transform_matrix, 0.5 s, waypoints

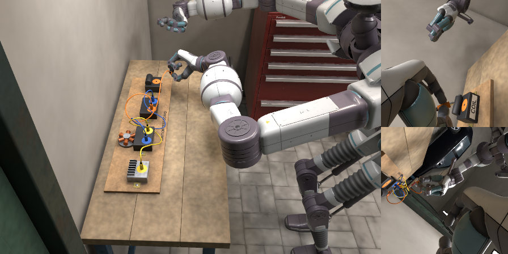R 811 -425 233, 68 69 25, -72 70 0, 11, tips 24 36 133, 26 81 135, 8 54 93. L 769 -215 121, 70 -2 -72, -43 79 -44, 0, tips 25 -43 133, 28 -68 136, 9 -56 79. Base. Camera 657 1020 972, 1 -73 -68, -100 -3 1
right matrix: 0.172 -0.716 0.677 0.811 0.179 0.698 0.693 -0.425 -0.969 0.003 0.248 0.233; gripper: 0.011; thumb: 0.024 0.036 0.133; index: 0.026 0.081 0.135; middle: 0.008 0.054 0.093
left matrix: -0.575 -0.427 0.698 0.769 -0.611 0.791 -0.019 -0.215 -0.544 -0.438 -0.716 0.121; gripper: 0.000; thumb: 0.025 -0.043 0.133; index: 0.028 -0.068 0.136; middle: 0.009 -0.056 0.079
base: 0.000 0.000 0.000

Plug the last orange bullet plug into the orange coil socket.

right matrix: 0.171 -0.716 0.677 0.811 0.179 0.698 0.693 -0.425 -0.969 0.003 0.248 0.234; gripper: 0.012; thumb: 0.024 0.036 0.134
left matrix: -0.454 0.020 0.891 0.796 -0.199 0.972 -0.124 -0.247 -0.868 -0.234 -0.437 0.147; thumb: 0.026 -0.049 0.131; index: 0.028 -0.063 0.133; middle: 0.009 -0.055 0.079
